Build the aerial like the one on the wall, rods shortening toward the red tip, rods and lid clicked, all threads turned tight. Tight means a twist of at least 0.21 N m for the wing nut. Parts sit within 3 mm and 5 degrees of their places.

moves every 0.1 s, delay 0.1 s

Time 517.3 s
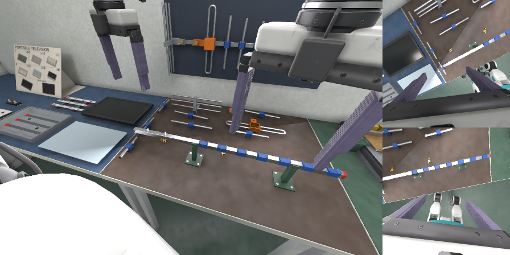C539 R537548295500600500580500440128e584493238 L455545357500600500580500440128e405494304 E537539

hold
B500500498
B501500492
B502500483
B504500475
L501500500 B505500467
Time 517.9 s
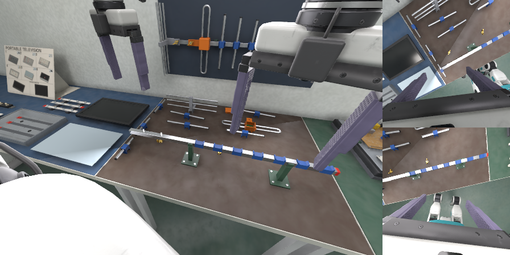C539 R537548295500600500580500440128e584493238 L455545357500600500580500440128e405494304 E537539

R501500500 B505500460
L501500500 B506500453
B507499447
L501500501 B508499441
B509500435
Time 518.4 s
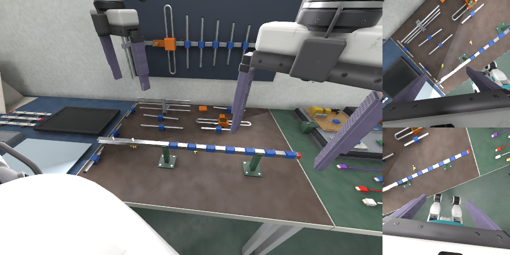C539 R537548295500600500580500440128e584493237 L455545358500600500580500440128e405494304 E537539

B509500430
L501500500 B509499427
R501500499 B510499424
B511499421
B511499420
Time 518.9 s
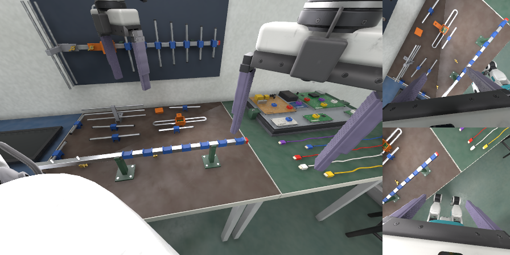C539 R537548295500600500580500440128e585493237 L456545358500600500580500440128e406494304 E537539

B510499420
B510499420
B510499420
B510500422
B510500426
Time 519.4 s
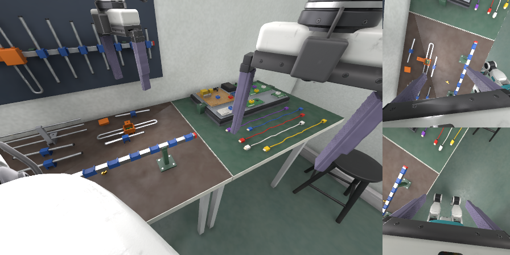C539 R537548295500600500580500440128e585493237 L456545358500600500580500440128e406494304 E537539

B510499429
B509499433
B508500438
R499500500 B507500444
L498500500 B507500450
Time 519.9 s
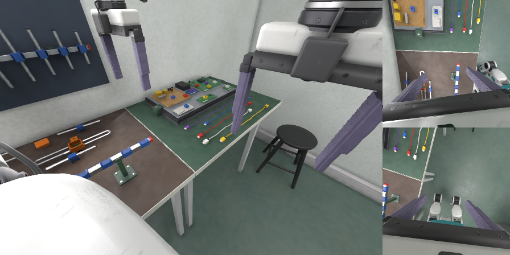C539 R537548295500600500580500440128e585493237 L456545358500600500580500440128e406494304 E537539

B506500457
B505500465
B504499472
R499500500 B502500480
B501500488
